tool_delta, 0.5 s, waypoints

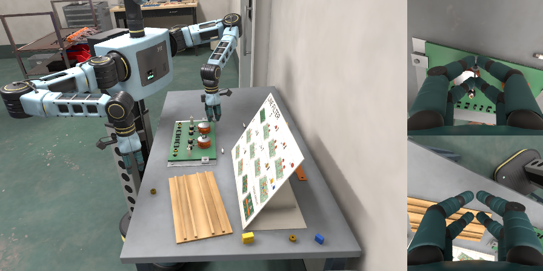R -258 563 738, 0 100 0, -42 -1 91, 3, tips 19 -9 131, 19 9 131, -19 9 131, -19 -10 131. L 8 630 1165, 1 100 0, 24 -1 -97, 0, tips 18 8 130, 19 -6 131, -19 -5 130, -19 4 130. Base. Camera 713, -3 53 85, 100 6 0

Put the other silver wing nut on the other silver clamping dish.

R500500500500500500501t500500500i500501499m500500500r500500500 L454481500501499508500t500491496i500515492m500513494r500487494 B500500500
